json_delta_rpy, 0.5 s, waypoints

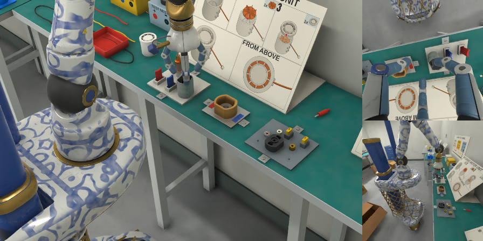R 405 3 118, 0 -1 -100, 67 74 0, 56, tips 0 -36 147, 31 18 147, -31 18 147. Base. Camera -404 -877 1031, 49 55 -67, 71 -70 -7

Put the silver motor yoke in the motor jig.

{"arm": {"position": {"x": 27.6, "y": 34.8, "z": -32.2}, "rotation": {"roll": 0.3, "pitch": -0.5, "yaw": -4.8}, "grip": 0.41, "thumb": {"thumb_x": 0.0, "thumb_y": -0.5, "thumb_z": 0.4}, "index": {"index_x": 1.3, "index_y": 0.7, "index_z": 0.2}, "middle": {"middle_x": -1.3, "middle_y": 0.7, "middle_z": 0.2}}, "base": {"forward": 0.2, "left": -0.1, "turn_left": 0.0}}
